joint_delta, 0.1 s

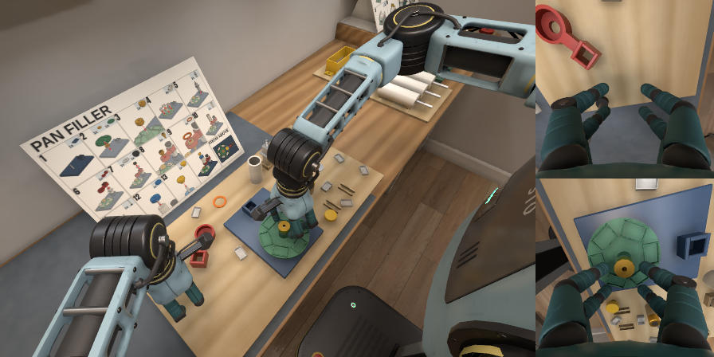R joints 85 12 -104 101 -98 76 -79, 371 27 76, 0 0 -100, 98 -19 0, 37, tips 18 -27 131, 19 26 131, -19 27 131, -19 -27 131. L joints 73 66 -89 112 -102 80 -144, 430 280 85, 0 0 -100, -98 18 0, 40, tips 18 28 131, 19 -28 131, -19 -29 131, -19 28 131. Torso joints 717. Base. Camera 204 262 608, 43 -43 -79, -74 -67 -3

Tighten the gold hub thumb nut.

R511490492475517492122492t500504500i500495500m500496500r500505500 Lt500500500i500500500m500500500r500500500 B500500500
